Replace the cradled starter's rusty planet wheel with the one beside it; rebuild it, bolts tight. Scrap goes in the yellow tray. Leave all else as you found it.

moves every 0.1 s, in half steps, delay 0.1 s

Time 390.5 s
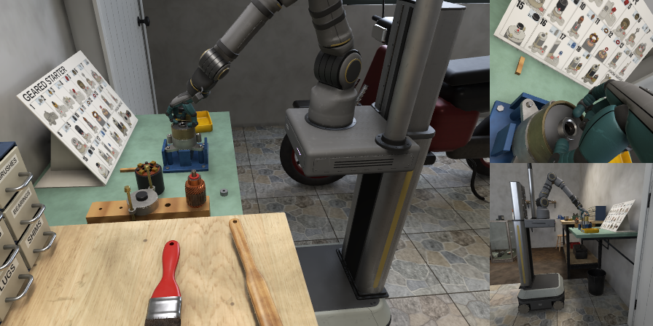C532 R455611477500600500409500541020t514517591i514562591m505537562e538512474

Rt500503500i500497500
R498508502t500504501i500495500
hold
Ri501495500
Rt501503501i501500500
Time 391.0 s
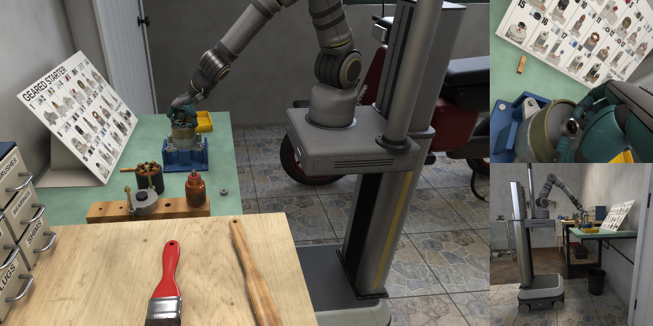C532 R455611477500600500409500541015t514519590i514558592m505537562e538512474

Ri500501500
Rt501503501
Rt500503501
Rt501504500
hold
Rt501503500
hold
Rt500498500
Rt500501499i500497499m500500499
Rt501503499i501495499m500500497
Ri501495499
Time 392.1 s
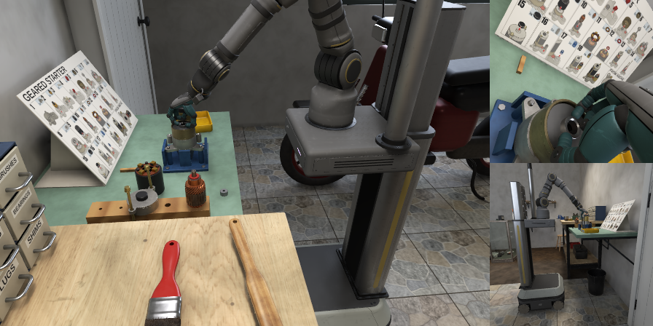C532 R455612477500600500409500541011t514523589i514557591m505537562e538512473

Rt501504500m500500497
Rt500504499i500496499m500500497
hold
Rt500505499i500495499m500500497
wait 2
R498500502m500500498
R498496502
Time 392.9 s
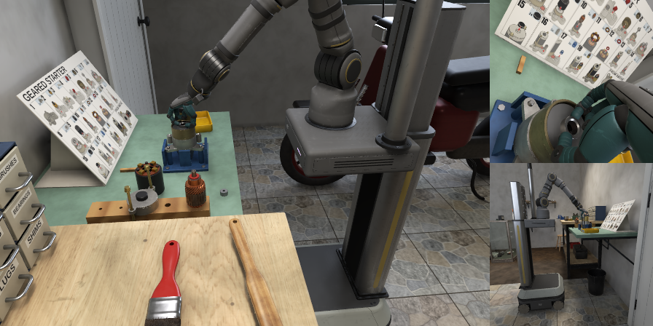C532 R455612477500600500409500541010t514524590i514556591m505537556e538512473

R498492502
R500488502m500501498
R500482502
R500478500
R500468498
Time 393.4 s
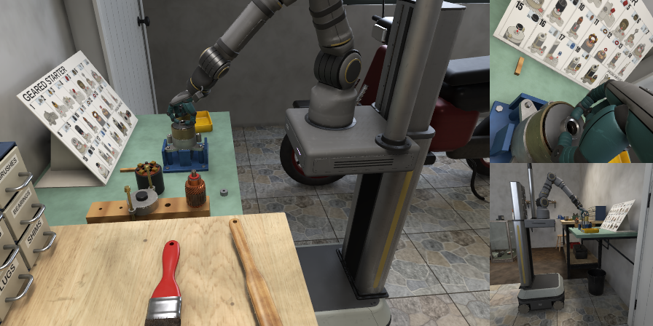C532 R455609477500600500409500541010t514524590i514556592m505538553e539511474

R501462490
R508476471500496500500
R513498443500490500500
R518518418500486500500
R522530400500484500500
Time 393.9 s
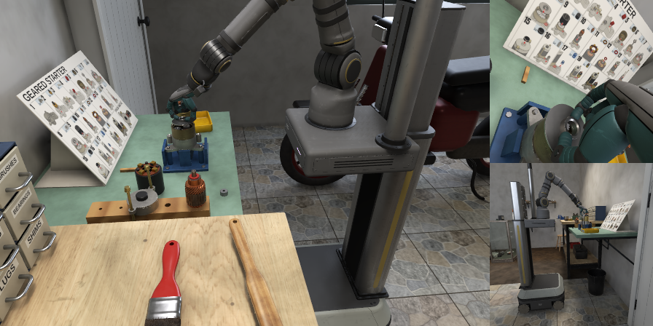C532 R457605470500600500407500538010t514524590i514556592m505538553e542510476

R523540394500482500500
R523550396498482500500
R518566416498486498500
R513580439
R508590467500496500500
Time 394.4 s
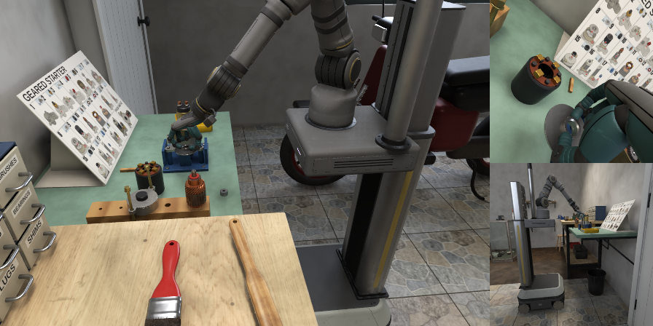C532 R461616448500600500403500526010t514524590i514556592m505538553e540513466

R504596486
R500592498
R500582502
R500562502
R500542502
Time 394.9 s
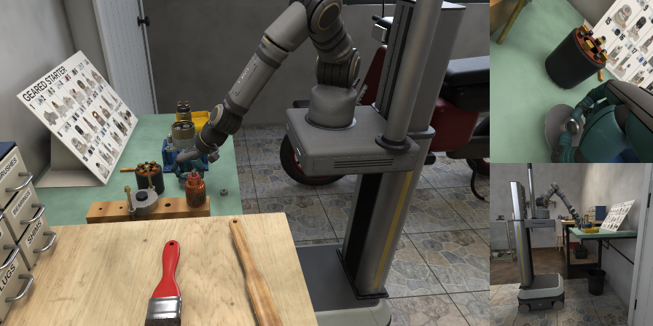C532 R462637444500600500403500525010t514524590i514556592m505538553e536527447

R500522502
hold
R500504502
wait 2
Rt500502499i500498499
Rt500501500i500499500
Rt500499500i500501500
Rt500498500i500502500
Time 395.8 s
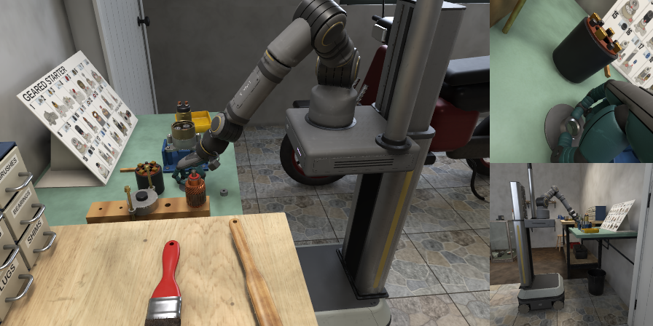C532 R462641444499600500403499525011t514523590i515556590m505538553e538533441

Rt500497500i500503500
Rt499496501i499504501
Rt499495501i499505501
Rt499495501i499506501
Rt499495501
Ri499505502
R500488502t499491500i498509501m500499504
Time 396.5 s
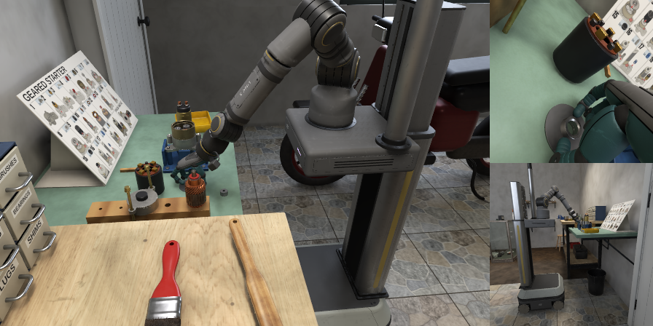C532 R462641444499600500403499525019t513518590i514561590m505538553e538533441

R500462502t499486502i498517504m500498506
R500428502t500483508i499521509m500498506
R500398504t500486513i500517513m500500505
R500380504t500485511m500501504
R497374506t502490506i501503504m500501503
